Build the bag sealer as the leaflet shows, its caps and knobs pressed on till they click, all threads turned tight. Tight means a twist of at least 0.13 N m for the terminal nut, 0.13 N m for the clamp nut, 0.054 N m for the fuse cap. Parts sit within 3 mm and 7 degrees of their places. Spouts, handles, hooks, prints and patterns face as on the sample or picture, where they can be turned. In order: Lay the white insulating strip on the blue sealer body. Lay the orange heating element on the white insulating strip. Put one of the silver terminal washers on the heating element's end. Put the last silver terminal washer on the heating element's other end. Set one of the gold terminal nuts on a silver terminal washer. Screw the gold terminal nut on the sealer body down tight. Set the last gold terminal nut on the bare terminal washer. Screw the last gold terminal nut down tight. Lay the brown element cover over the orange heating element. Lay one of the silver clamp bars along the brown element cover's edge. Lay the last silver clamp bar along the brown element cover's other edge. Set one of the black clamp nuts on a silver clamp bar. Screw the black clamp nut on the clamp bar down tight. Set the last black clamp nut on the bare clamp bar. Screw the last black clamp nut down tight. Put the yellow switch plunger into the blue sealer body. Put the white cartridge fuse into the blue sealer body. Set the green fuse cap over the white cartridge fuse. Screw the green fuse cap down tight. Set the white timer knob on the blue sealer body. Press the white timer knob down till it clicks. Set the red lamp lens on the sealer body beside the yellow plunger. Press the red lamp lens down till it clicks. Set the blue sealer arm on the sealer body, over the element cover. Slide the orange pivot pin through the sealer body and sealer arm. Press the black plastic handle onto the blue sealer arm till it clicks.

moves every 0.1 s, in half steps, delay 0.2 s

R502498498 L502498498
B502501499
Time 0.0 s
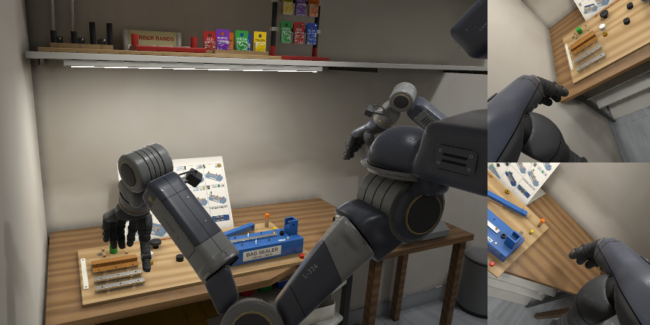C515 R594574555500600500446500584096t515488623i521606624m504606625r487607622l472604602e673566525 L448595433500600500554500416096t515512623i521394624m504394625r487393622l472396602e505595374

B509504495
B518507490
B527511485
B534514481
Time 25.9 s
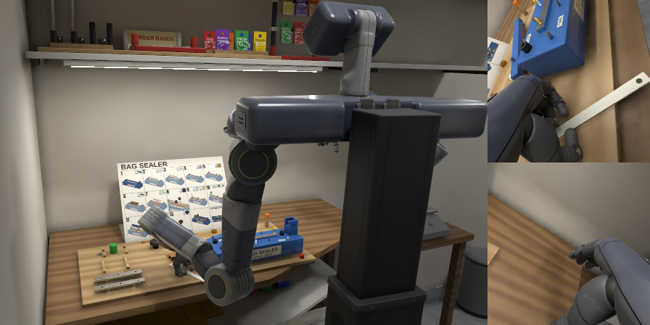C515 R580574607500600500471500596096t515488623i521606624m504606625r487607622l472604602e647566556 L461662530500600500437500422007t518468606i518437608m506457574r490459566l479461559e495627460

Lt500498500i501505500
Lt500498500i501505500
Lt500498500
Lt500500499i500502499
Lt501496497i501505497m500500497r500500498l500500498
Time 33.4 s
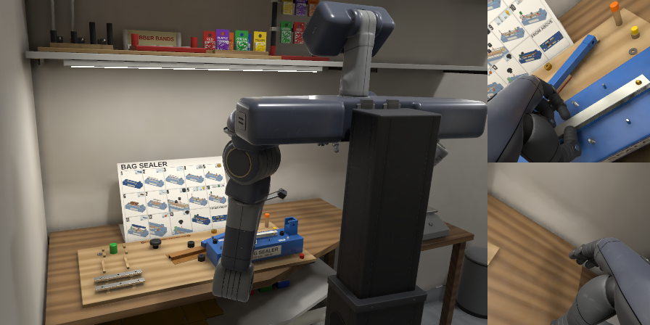C515 R580574607500600500471500596096t515488623i521606624m504606625r487607622l472604602e647566556 L507644558507600503541500409003t517466606i518441608m506455563r490458556l478458551e497627464

hold
hold
hold
L498500498502502496500
L498500500504504492500
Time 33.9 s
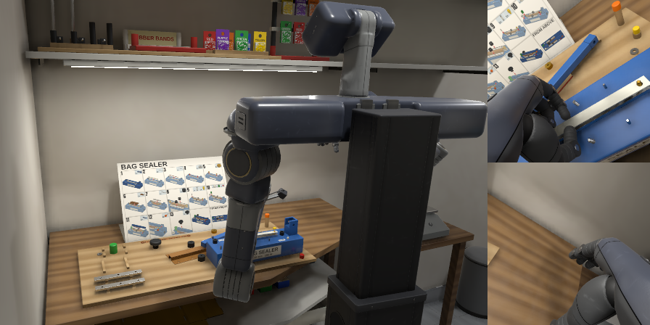C515 R580574607500600500471500596096t515488623i521606624m504606625r487607622l472604602e647566556 L508643558507600503542500409003t517466606i518441608m506455563r490458556l478458551e498627463

L498500500502504494500
hold
hold
L498498496502496500500
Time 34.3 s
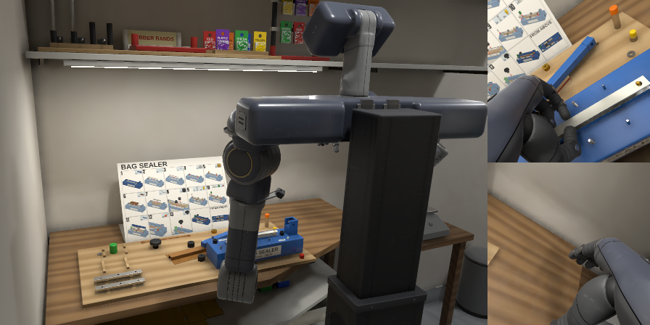C515 R580574607500600500471500596096t515488623i521606624m504606625r487607622l472604602e647566556 L508644558511599505540500408003t517466606i518441608m506455563r490458556l478458551e500627462

L500498494
L502498494500496498500
hold
L500500498500502500500
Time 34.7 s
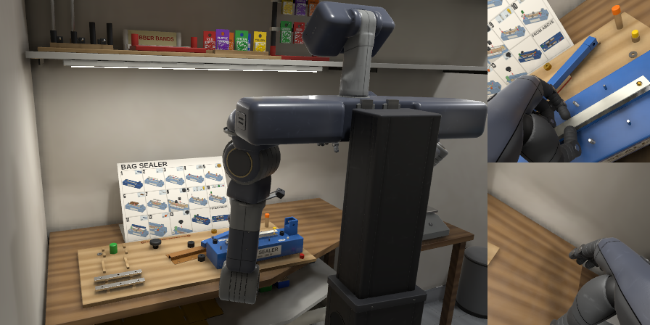C515 R580574607500600500471500596096t515488623i521606624m504606625r487607622l472604602e647566556 L508644558511599506542501409003t517466606i518441608m506455563r490458556l478458551e501627461

hold
L498500498
hold
hold
Lt501492496i501507497r500499500
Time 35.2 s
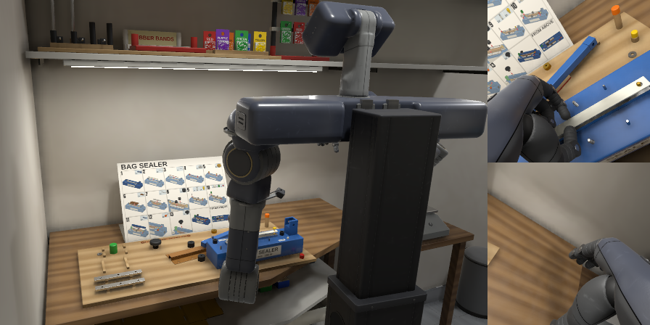C515 R580574607500600500471500596096t515488623i521606624m504606625r487607622l472604602e647566556 L508644558511599505541500409003t517466606i518441608m506455563r490458556l478458551e501627462

Lt500497499i500503499r500499500
Lt500501500i500499500r500501500
Lt500503500i500498500r500501500
Lt500504500i499496500
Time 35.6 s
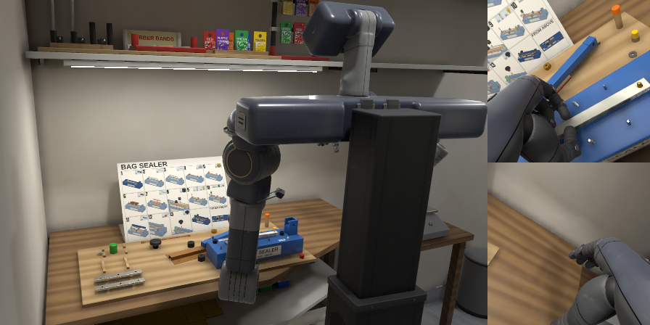C515 R580574607500600500471500596096t515488623i521606624m504606625r487607622l472604602e647566556 L507644558511599505541500409003t517466606i518441608m506455563r490457556l478458551e501627462

Lt500505500i499495500m500501503r500501502l500501502
Lt500503500m500501506r500501504l500501503
Ll501502506
Li500499500m500500506r500501506l500500504
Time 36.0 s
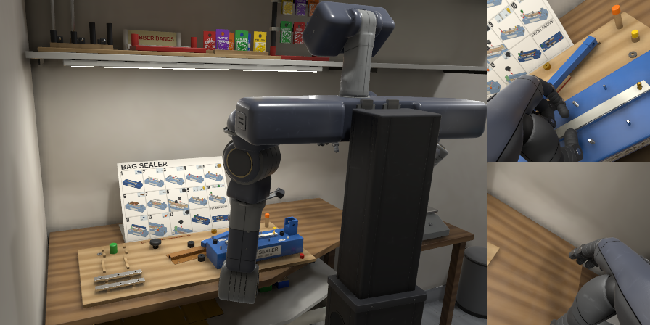C515 R580574607500600500471500596096t515488623i521606624m504606625r487607622l472604602e647566556 L508644558511599505541500409009t517470606i518437608m506456565r490459557l478459552e501627462

Lm500500505l500500502
L500498498m500500504r500500504l500500502
Lm500500503r500500502
Lr500500502
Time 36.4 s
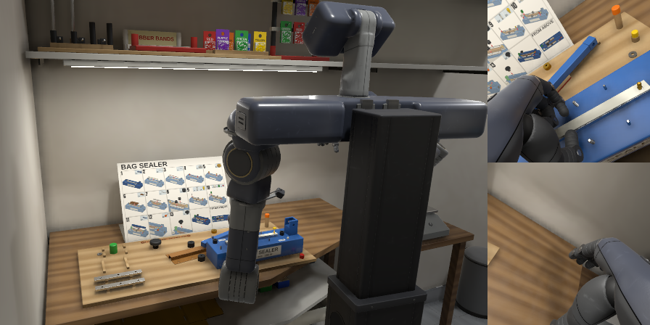C515 R580574607500600500471500596096t515488623i521606624m504606625r487607622l472604602e647566556 L508644558511599505541500409011t517471606i518435608m506456572r490460563l478460556e501627462

Ll500500502
hold
Ll501501502
Le486498503
Le474496505
Le464496507
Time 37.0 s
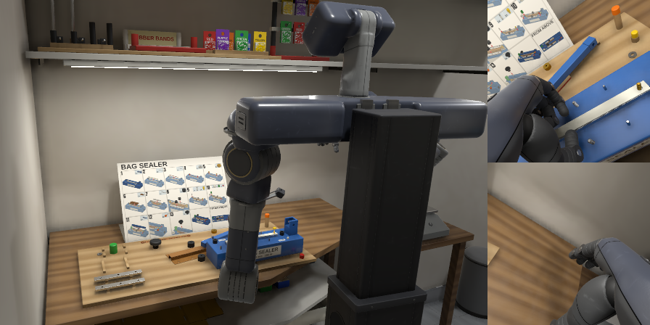C515 R580574607500600500471500596096t515488623i521606624m504606625r487607622l472604602e647566556 L508644558511599505541500409011t517471606i518435608m506456574r490460566l478460559e500627462

Le454494510
Le444490512
Le433484516
Le427480519
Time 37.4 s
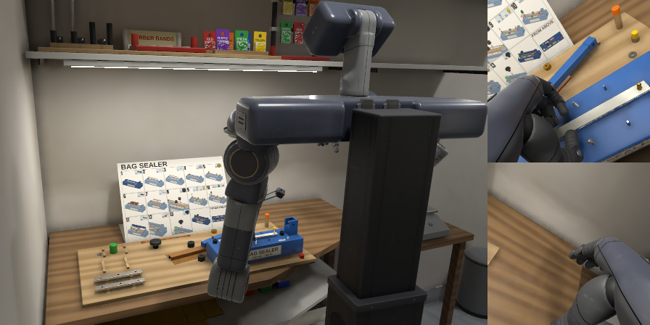C515 R580574607500600500471500596096t515488623i521606624m504606625r487607622l472604602e647566556 L508644558511599505541500409011t517471606i518435608m506456574r490460566l479461560e493627463

Le427474523
Le443476520
hold
hold
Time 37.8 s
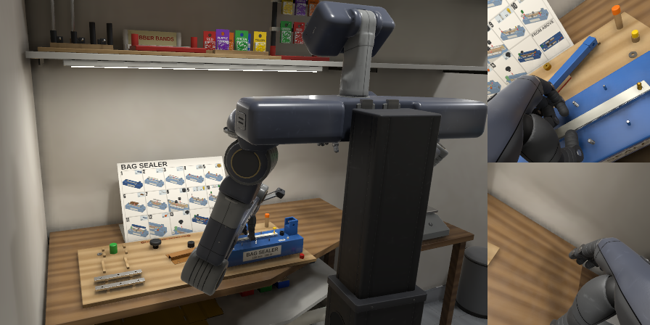C515 R580574607500600500471500596096t515488623i521606624m504606625r487607622l472604602e647566556 L508644558511599505541500409011t517471606i518435608m506456574r490460566l479461560e478622467

hold
L486490503500506502500
L466484513498512504500
L441494524498520506500
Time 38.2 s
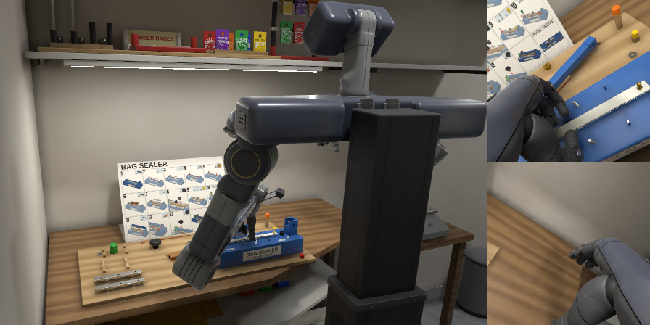C515 R580574607500600500471500596096t515488623i521606624m504606625r487607622l472604602e647566556 L508644558511599505541500409011t517471606i518435608m506456574r490460566l479461560e475621468

L421506533498528510500
L409512537498530512500
L409516537498530512500e438456510
L411518537500532512500e442452512
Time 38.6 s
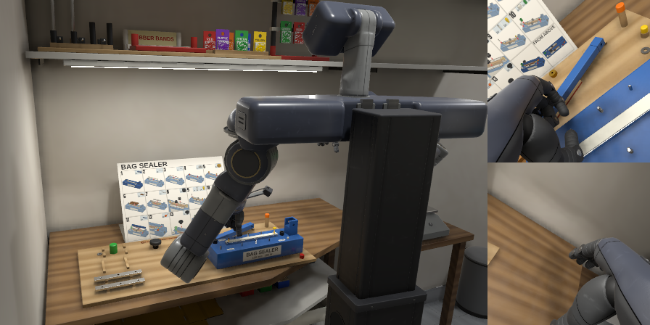C515 R580574607500600500471500596096t515488623i521606624m504606625r487607622l472604602e647566556 L495643564506600502527500404011t517471606i518435608m506456574r490460566l479461560e466616469

L411518537500532512500
L409518537500532512500
L411520537502532512500
L413520537504530512500
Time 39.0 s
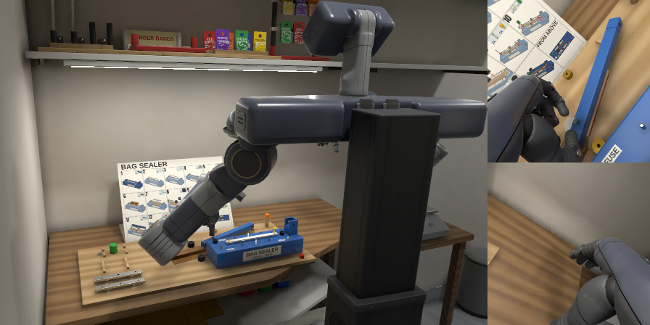C515 R580574607500600500471500596096t515488623i521606624m504606625r487607622l472604602e647566556 L475647572497600499503499400011t517471606i518435608m506456574r490460566l479461560e453606472

L413520535504530512500
L417520533504530510500
L425520529504528510500
L437518524504524510500
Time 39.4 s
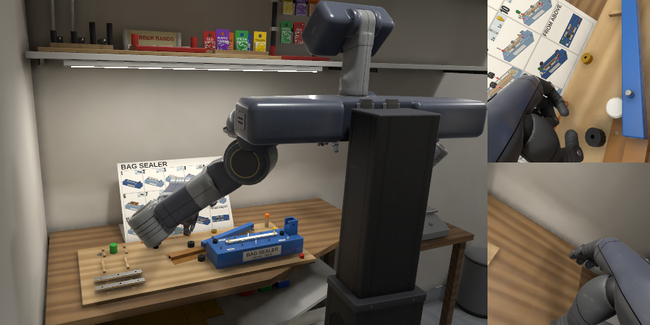C515 R580574607500600500471500596096t515488623i521606624m504606625r487607622l472604602e647566556 L454652581488599502479500402011t517471606i518435608m506456574r490460566l479461560e447597477

L449516518504520508500
L464514513504514506500
L478510507504510504500
L490506504
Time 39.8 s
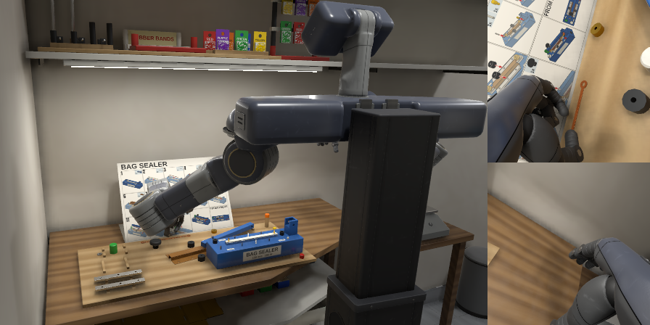C515 R579574607500600500471500596096t515488623i521606624m504606625r487607622l472604602e647566556 L439656587483598507462500408011t517471606i518435608m506456574r490460566l479461560e446594485

hold
L502498498
hold
hold
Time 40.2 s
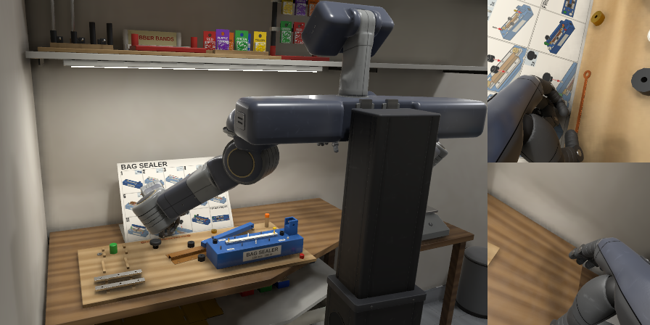C515 R580574607500600500471500596096t515488623i521606624m504606625r487607622l472604602e647566556 L436658589481598509458501409011t517471606i518435608m506456574r490460566l479461560e447594487

hold
L502510498498500500500
L502520500
L502518500
L502512498
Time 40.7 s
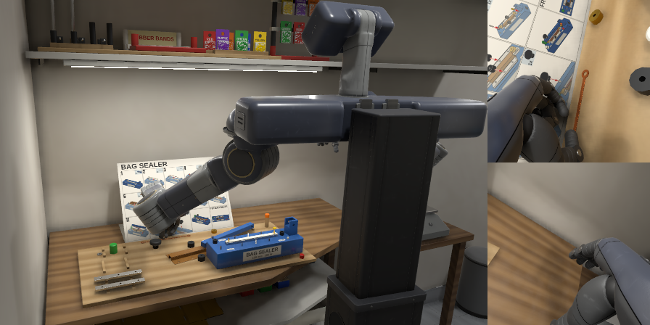C515 R580574607500600500471500596096t515488623i521606624m504606625r487607622l472604602e647566556 L436659589481598508458500409011t517471606i518435608m506456574r490460566l479461560e448594487

L506506494e498498500
L511502486
L515502481
L519502477
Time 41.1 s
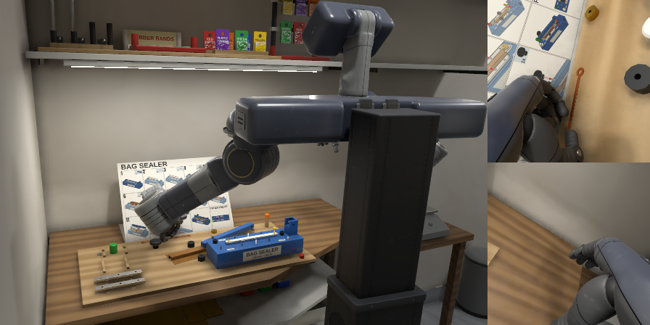C515 R580574607500600500471500596096t515488623i521606624m504606625r487607622l472604602e647566556 L436662589481598509458500409011t517471606i518435608m506456574r490460566l479461560e448595488

L521502477
L521502477
L519502477
L517502481
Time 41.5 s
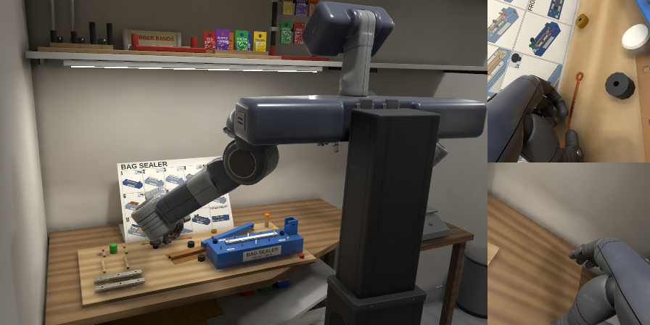C515 R580574607500600500471500596096t515488623i521606624m504606625r487607622l472604602e647566556 L440662585481598509458500409011t517471606i518435608m506456574r490460566l479461560e448596483

L511502486
hold
hold
hold
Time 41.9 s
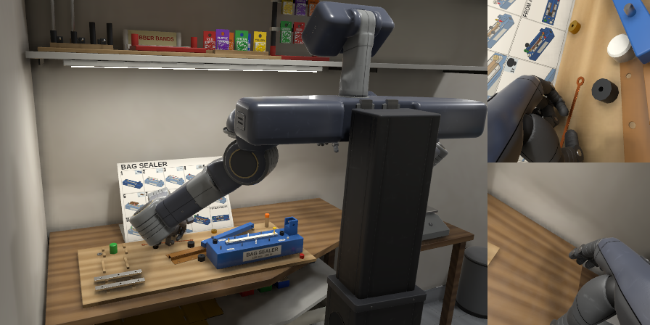C515 R580574607500600500471500596096t515488623i521606624m504606625r487607622l472604602e647566556 L443662582481598509458500409011t517471606i517435608m506456574r490460566l479461560e448598479

L500490496498494498500
L500480498496484492500
L496480500494476488500
L494484500495472486500
L492488500495470484500e496490508
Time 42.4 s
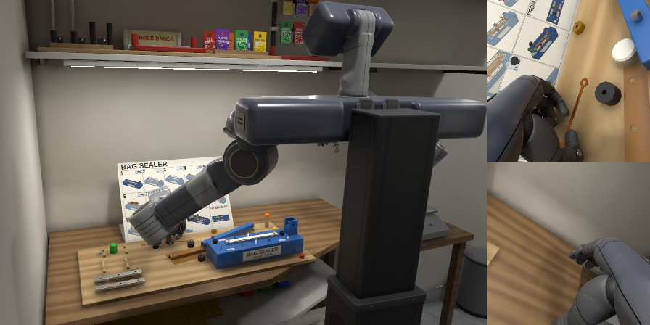C515 R580574607500600500471500596096t515488623i521606624m504606625r487607622l472604602e647566556 L443660582484598506463500407011t517471606i518435608m506456574r490460566l479461560e447597479

L490490498495468484500e496490506
L488490498497468484500e498496504
L488490498499470484500e500500502
L488492498499470484500
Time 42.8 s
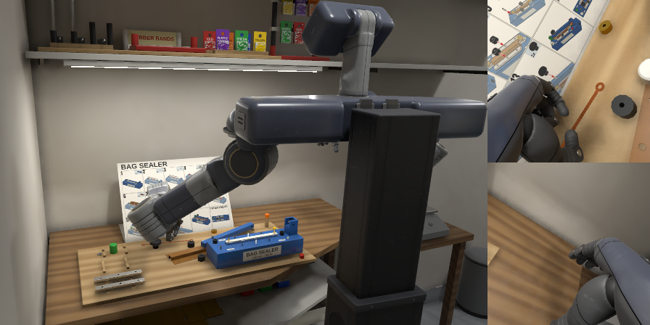C515 R580574607500600500471500596096t515488623i521606624m504606625r487607622l472604602e647566556 L441657582495600499485499401011t517471606i518435608m506456574r490460566l479461560e446596480

L488494498501468482500
L486496497501468482500
L486500497503470484500
L490504496503470484500
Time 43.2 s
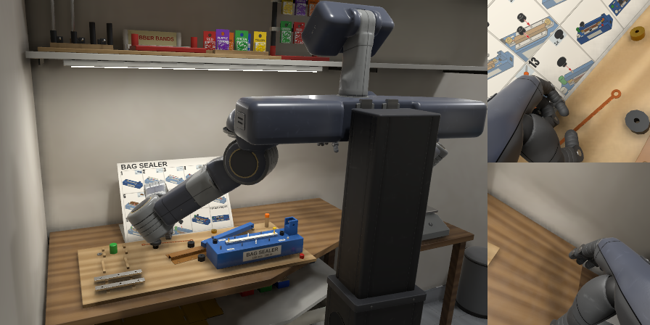C515 R580574607500600500471500596096t515488623i521606624m504606625r487607622l472604602e647566556 L439656581509600499510498400011t517471606i518435608m506456574r490460566l479461560e446596479

L494508496503472486500
L498504498502482492500
hold
L500498498
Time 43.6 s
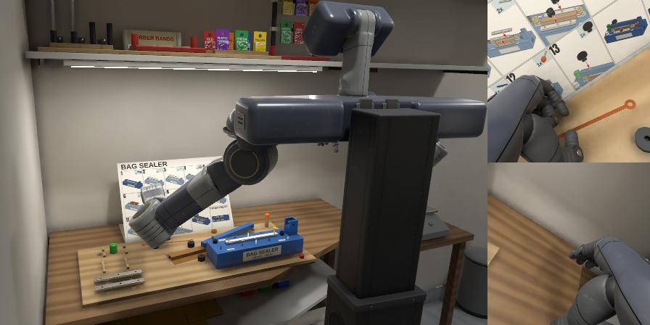C515 R579574607500600500471500596096t515488623i521606624m504606625r487607622l472604602e647566556 L437657581521598504532497405011t517471606i518435608m506456574r490460566l479461560e448599477

hold
L500500498t500496500i500504500e496494502
L502514496t500498499i500503499l500500499e500498502
L502526496502500500500t500497500i500503500
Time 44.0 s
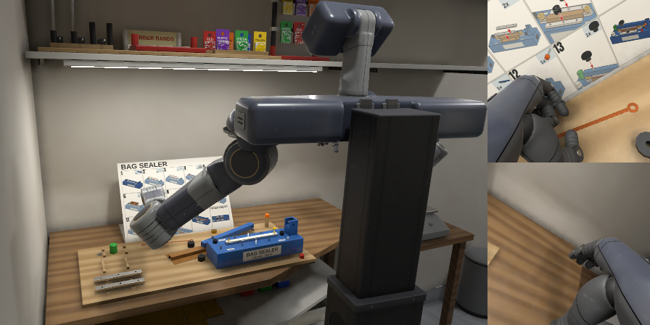C515 R580574607500600500471500596096t515488623i521606624m504606625r487607622l472604602e647566556 L437657581522597505534497406011t517471606i518435608m506456574r490460566l479461560e448599477

L504526498t500498499i500503499m500500499
L502518498t501495498i501506497m500500497r500500498l500499498
L500510498t500501500i500501500m499500500r499500500l500500501
Lt501498499i501504499m500500499r500500499l500500499
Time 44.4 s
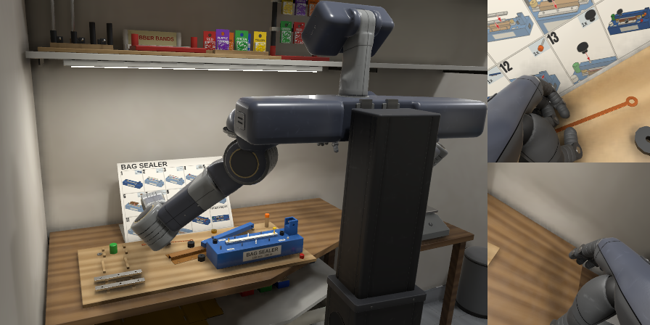C515 R580574607500600500471500596096t515488623i521606624m504606625r487607622l472604602e647566556 L437662581522597506534498406005t517467606i518439607m507456574r490460566l479461559e449600477

Lt499502501i499497502m500500502r500500501l500500501
Li499497502
Lt500498502i500501502
Li500503502
Lt500497501
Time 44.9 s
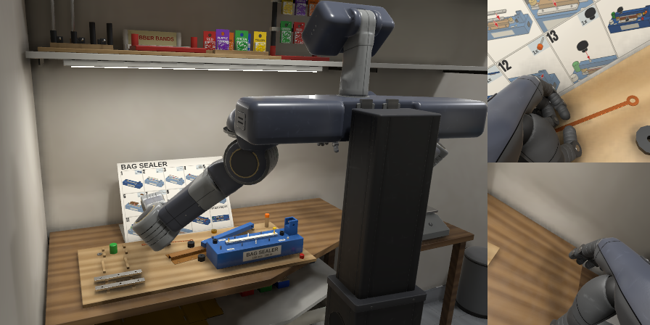C515 R580574607500600500471500596096t515488623i521606624m504606625r487607622l472604602e647566556 L437662581522597506534498406003t517466605i518441606m506456574r490460566l478461559e450601477

Lt500497500i500505500
Lt500497500i501505500
Lt500497500i501505500
Li501505500
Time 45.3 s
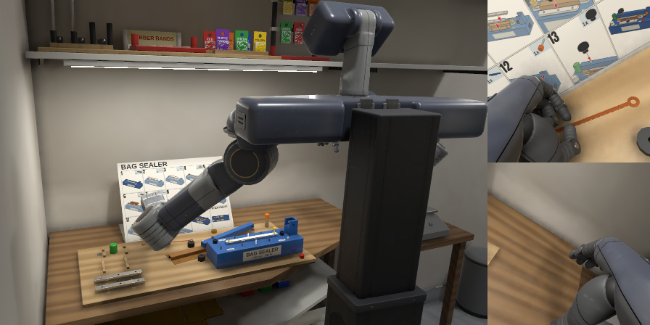C515 R580574607500600500471500596096t515488623i521606624m504606625r487607622l472604602e647566556 L436662582522597507534499406000t518463606i519444608m506456574r490460566l478461559e449601477

Lt500497500
Lt500500499i500502499
Lt500497497i500504497m500500497r500499498l501500498
Lr500500497
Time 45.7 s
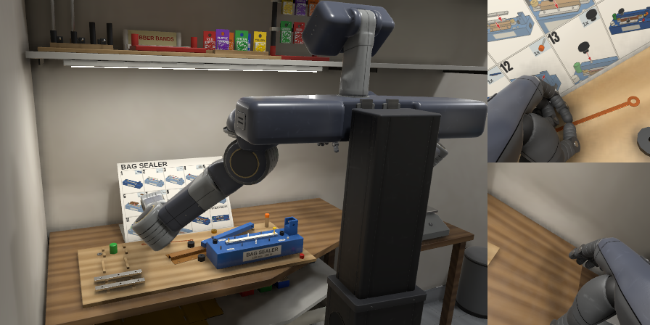C515 R580574607500600500471500596096t515488623i521606624m504606625r487607622l472604602e647566556 L436662581522597507535499406000t518462607i519446609m506456574r490460566l478461559e449601477

L504504494t500496498i501505498m500500497l501500497
L504500494m500500497r500500497
L506488496m500500497r500500497l500500498
L508474500m500500497r500500497l500500498
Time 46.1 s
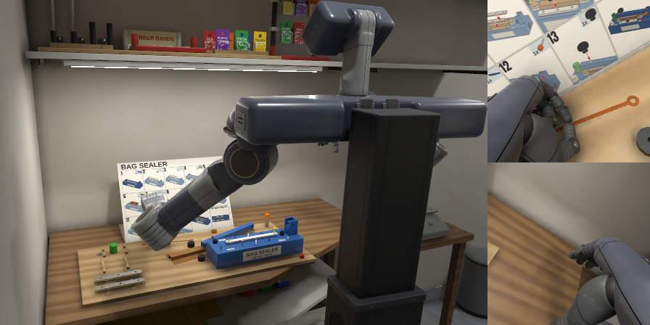C515 R580574607500600500471500596096t515488623i521606624m504606625r487607622l472604602e647566556 L436662581522597506534498406000t518462606i519446608m506456571r490460563l479461557e449601477

L512460504t500497498i500503498m500500497r500500497l500500498
L514456507t500498499i500502499m500500497r500499498l500499498
L510472504m500500499l500499499
Lr499499500l500499500
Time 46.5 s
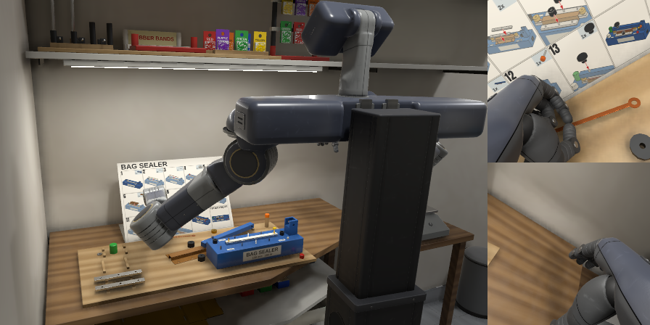C515 R579574607500600500471500596096t515488623i521606624m504606625r487607622l472604602e647566556 L439656582522597506534498406000t518463606i519447608m507456567r491460559l479460554e449600477

Lm500500501r499499501l500500501
hold
L502496498
L512482494
L528470489500498500500e492494490
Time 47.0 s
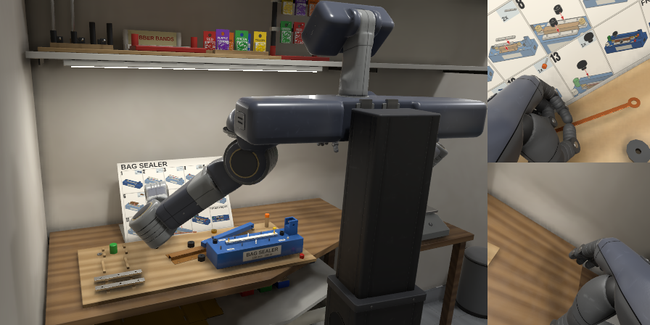C515 R579574607500600500471500596096t515488623i521606624m504606625r487607622l472604602e647566556 L439654583522597506534498406000t518463606i519447608m507456567r490459560l478460554e448599477

L555470480498496502500
L579474473498496502500
L591478471500494502500
L593480469500494502500t500496499i500503498
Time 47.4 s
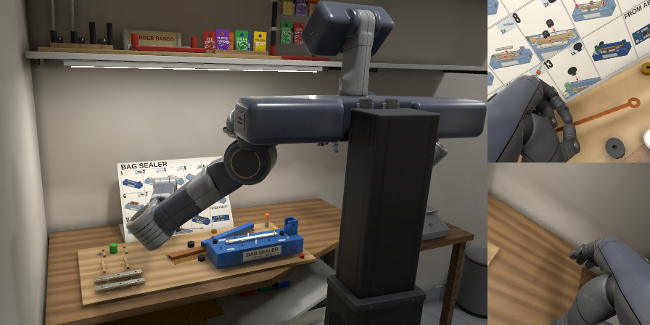C515 R579574607500600500471500596096t515488623i521606624m504606625r487607622l472604602e647566556 L448649580521598506536498407000t518463606i519447608m507456567r490459560l478460554e447599474

L595480470498494502500i501504498r500500499e518522491
L595482470498494502500t501495498i501504497m500500499l500500499e518518499
L593482469498494502500i501505497m500499498r500499498l500499498e522522505
L593482469498494502500m500500497r500499498e526522511
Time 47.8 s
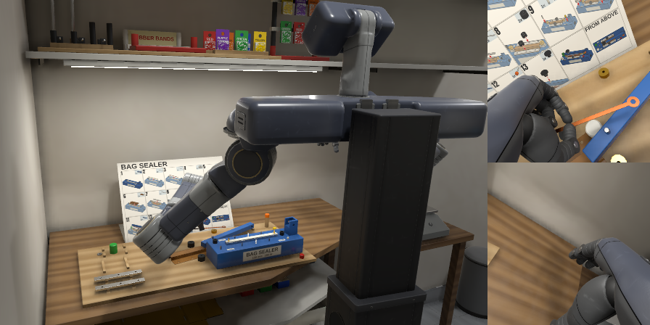C515 R580574607500600500471500596096t515488623i521606624m504606625r487607622l472604602e647566556 L469644573519598506541498409000t518463607i519447608m507456567r490459560l478460554e452605469

L595484470498494502500m500500497r500499498l501499498e527522517
L593486469498494502500m500500498r500499498e527520523
L587488469498494502500e527518527
L579490473498496502500t500493496l500500499e525514529
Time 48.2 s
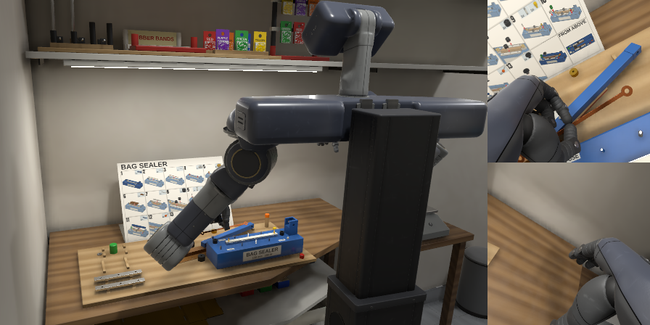C515 R580574607500600500471500596096t515488623i521606624m504606625r487607622l472604602e647566556 L490640567517598507546498411000t518463608i519449606m507456564r490458557l478458552e458610471

L567492476500496502500e523512527
L555494480t500494496i500502500m500500501l500500501
L539500485498498500500t500495497i500501501r500500501
L524502491i500502499
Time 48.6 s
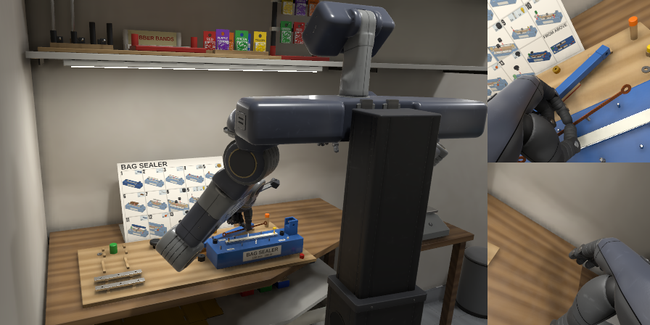C515 R580574607500600500471500596096t515488623i521606624m504606625r487607622l472604602e647566556 L506638562515599507549499413000t518461607i520450606m507455563r490457556l478458551e463613476

L512502494t500496498i500503499
Lr500500499
Lm500500499l500500499
hold
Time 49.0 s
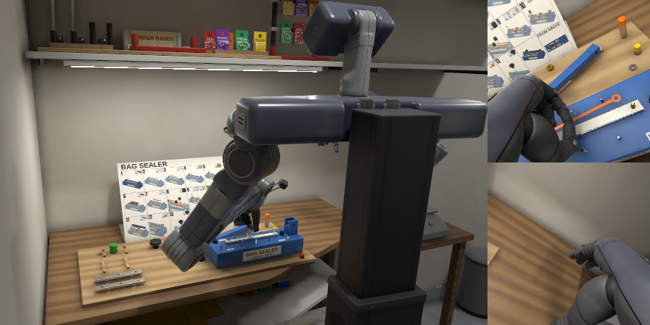C515 R580574607500600500471500596096t515488623i521606624m504606625r487607622l472604602e647566556 L511639560515599506550498413000t518461606i519450607m507456564r490457557l478458552e466615479

Rm500497500 Lt501495498m500499499
Ri498500500m500480498r500487501l500497502 Li501504498
Ri496500500m501453483r500460494l502476507 Lt501496497i501503498
Ri495500500m502444459r502439468l506444494
Rm502460454r503449451l507439465
Ri498500500m501484467r502475453l504461454 Lt500496498
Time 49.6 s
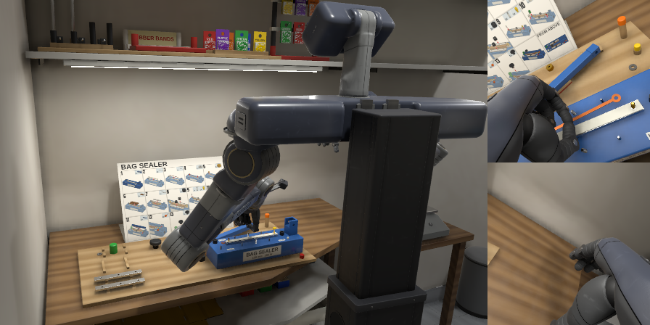C515 R580574607500600500471500596091t515488623i519606624m504583622r487590622l472598606e647566556 L511639560515599506550498413000t518460606i520450607m507455563r490457556l478458551e466615479

Rm501497486r501495474l502490464 Li500502499
Rr500500490l500501488 Lt500497498
Rt500501500i500498500l501501495
R488510492t500510501i500490501 L482500497t500499498i500499499m500501501r500500501l500500501
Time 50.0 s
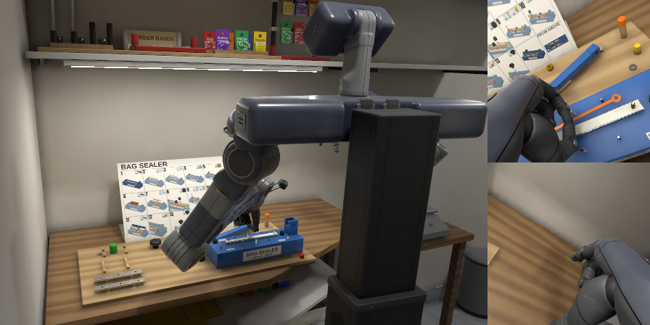C515 R580574607500600500471500596072t515488623i516605624m506544576r490540569l478538565e647566556 L511639560515599506550498413000t518460606i520450607m507455563r490457556l478458551e466615479

R471526485498498500500t500513501i500488501 L458502496500500502500t500506501i499491501m500501505r500500503l501501504
R453544478496496498500t500514499i499485495 L432502495500502502500t500512502i498485502m500503508r500502509l501502506
R439556474496496498500t500511495i499493499 L410504495500502502500t500512501i498485501m500500507l501502506e466484453
R431564469496496498500t500506496i500495495 L400506492498502504500i499491501m499500506e462478451
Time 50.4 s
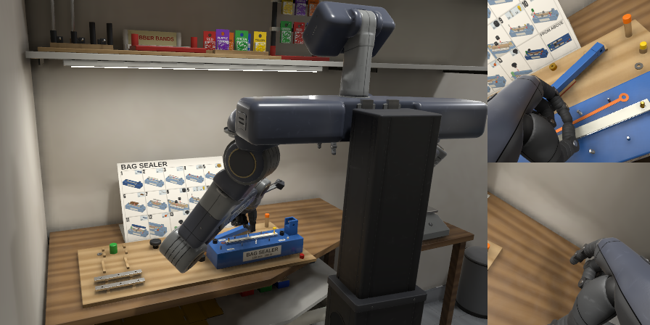C515 R577577606500600499470501596059t515496624i516596625m506544575r490540566l479539560e645568556 L507639560514599506550498413000t517462605i520447606m507456564r490457557l478459552e465615476

R431568469496496498500t500506500i500495500m500500499r500500499l500500499 L396506492498502504500t500502499m499499504l500501502e466476453
R433568469496496500500t500497503i500500499 L398506494500502504500i499500500r500500501e470476455
R435568470494496500500t499500498i500501499 L398506494500502504500i500501500l500500501e473474461
R433568469494496498500 L398506494e475474467
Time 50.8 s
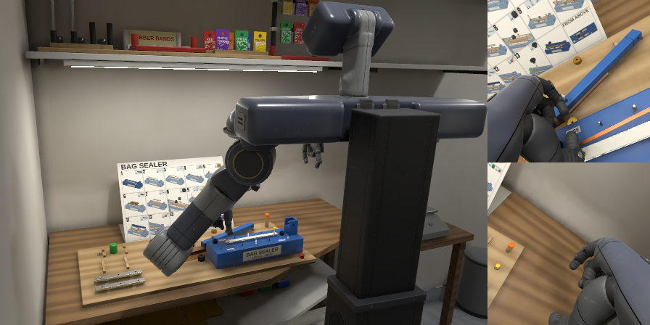C515 R562591600502600496467505594043t515507621i515586621m506544574r490540566l479539560e638574559 L485640559512599504548498412014t517473606i518433608m506456573r490459565l479461558e457610465

R433570469496496498500i500500498r500500501 L398506494498502504500i500501500e475474473
R435570470496496500500t500500498m500500501 L398506494e477472479
R437570472496496500500 L400506496500502504500e479472483
R437570472496496498500 L400508494500502504500e478474487
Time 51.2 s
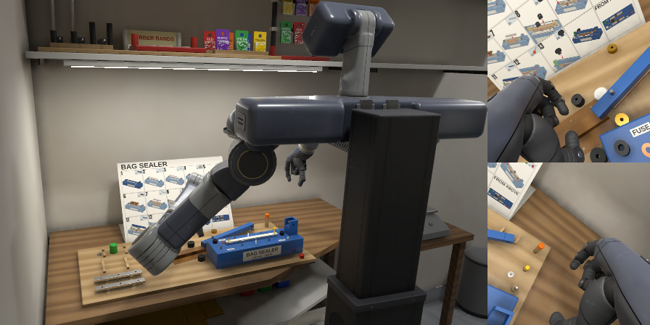C515 R547607593504600491465509593043t514508619i515586620m506544574r490540566l479539559e628580561 L462642558510599503547498412013t517472606i518434608m506456574r490459566l478461559e452605457

R439572472494496498500 L400508494500502504500e478474493
R443570474496496500500 L400508494500502504500e480474499
R447566476496496500500 L400508494500502504500e482474505
R457558480496496500500 L400510494500502504500e482476511
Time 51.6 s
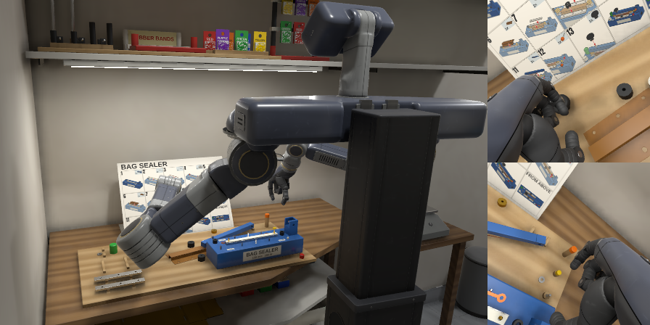C515 R533623587506599487462514591043t515507618i515586619m506544575r490540566l479539559e617586561 L439644557507600502545499411013t517472606i517434608m506456574r490459566l478461559e447598454

R469550485498498500500 L402510496500502504500e481478517
R480540489498498500500 L402510496500502504500e483480523
R490528494 L402512494500502506500e485482529
R498516496 L406514494e489484536
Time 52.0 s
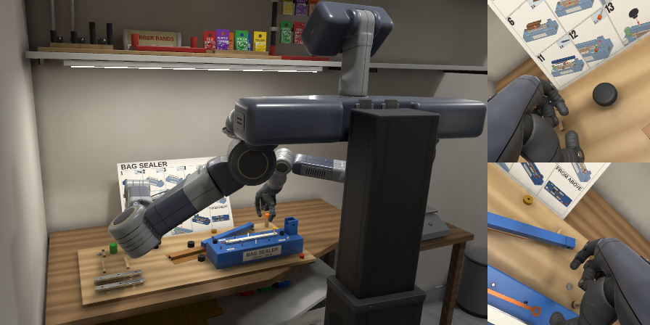C515 R522636583507599485460517590043t515507618i515586619m506544575r490540566l479539559e609591559 L416647556505600501544499410013t517472606i517434608m506456574r490459566l478461559e443593455

L414516495500500504500
L426516495498502504500
L440518496500502504500
L458518496500500504500
